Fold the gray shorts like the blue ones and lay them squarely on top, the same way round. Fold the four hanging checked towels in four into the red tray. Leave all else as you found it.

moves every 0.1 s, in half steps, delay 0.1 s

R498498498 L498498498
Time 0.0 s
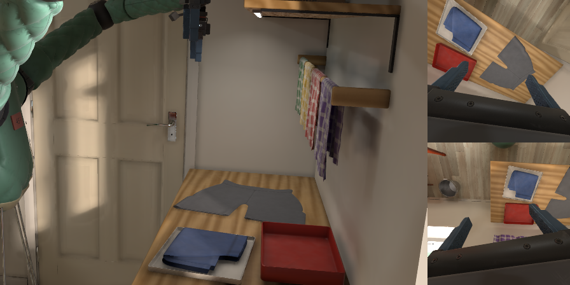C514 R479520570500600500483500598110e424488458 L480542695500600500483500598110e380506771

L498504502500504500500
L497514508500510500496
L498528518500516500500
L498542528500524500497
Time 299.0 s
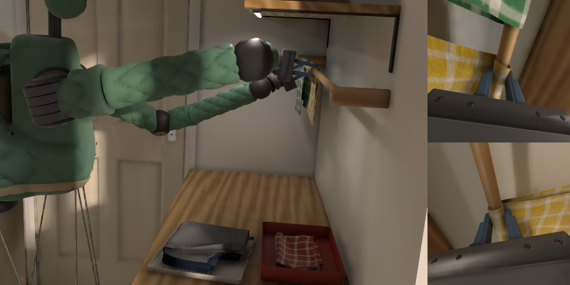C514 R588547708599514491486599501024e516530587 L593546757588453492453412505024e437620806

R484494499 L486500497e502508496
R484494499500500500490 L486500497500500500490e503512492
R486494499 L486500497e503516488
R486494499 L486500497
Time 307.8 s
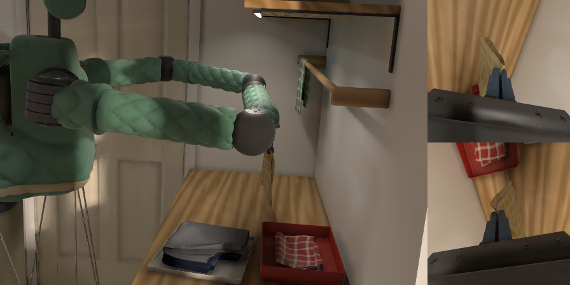C514 R550619684533594497406533508003e517573561 L554619734532595496594468491002e440560819

hold
hold
L500498496
hold
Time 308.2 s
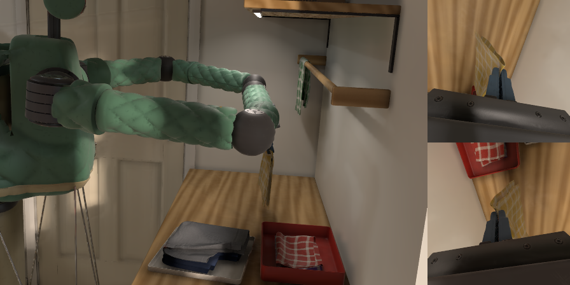C514 R550619684533594497406533508003e517573560 L554619734532595496594468491002e440560819

hold
hold
hold
hold
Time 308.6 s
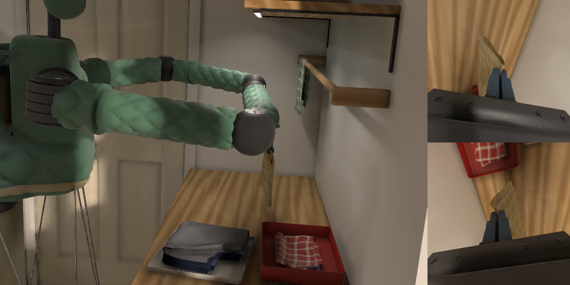C514 R550619684533594497406533508003e517573560 L554619734532595496594468491002e440560818

hold
hold
hold
hold
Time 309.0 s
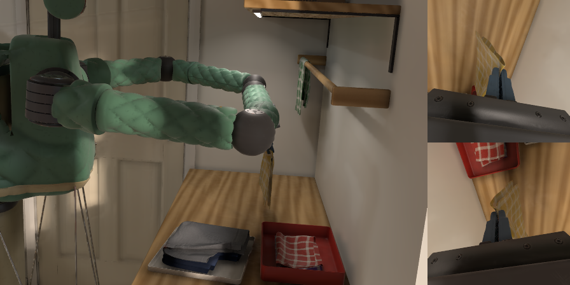C514 R550619684533594497406533508003e517573560 L554619734532595496594468491002e440560818

hold
hold
hold
hold
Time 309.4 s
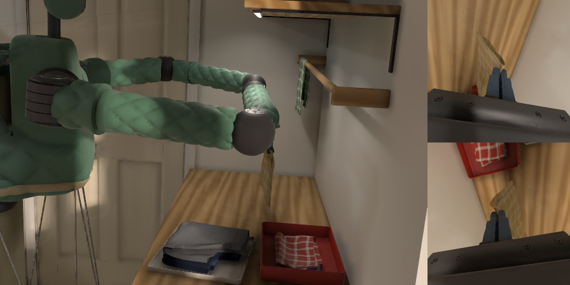C514 R550619684533594497406533508003e517573560 L554619734532595496594468491002e440560818

hold
hold
hold
hold
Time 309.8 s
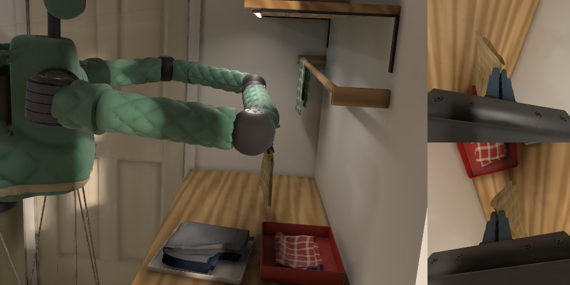C514 R550619684533594497406533508003e517573560 L554619734532595496594468491002e440560818

hold
hold
hold
hold
